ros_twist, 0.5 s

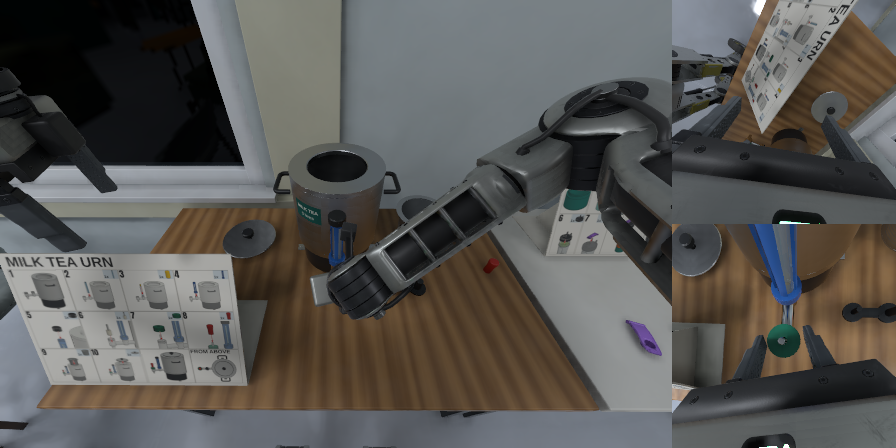R 368 0 163, 51 13 -85, 25 -97 0, 51. L 344 331 390, 0 0 -100, 94 35 0, 110. Base. Head 0 45. Camera 121 0 586, 71 1 -71, 1 -100 0

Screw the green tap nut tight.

right_twist: {linear: {x: 0.001, y: -0.002, z: 0.001}, angular: {x: -0.01, y: -0.01, z: 1.35}}
right_gripper: {position: 0.028}
left_twist: {linear: {x: 0.000, y: 0.000, z: 0.000}, angular: {x: 0.00, y: 0.00, z: 0.00}}
left_gripper: {position: 0.110}
cmd_vel: {linear: {x: 0.000, y: 0.000}, angular: {z: 0.000}}
head: {pan: 0.00, tilt: 0.00}
